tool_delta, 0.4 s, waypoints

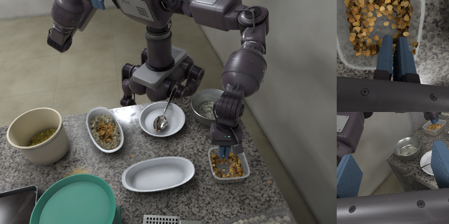R -227 384 936, 84 7 -54, -54 16 -83, 94. L 169 702 447, -1 95 -31, -100 1 7, 6. Camera 1594, -2 74 67, 100 2 0

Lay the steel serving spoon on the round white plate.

R500500500 L489481544502507490502
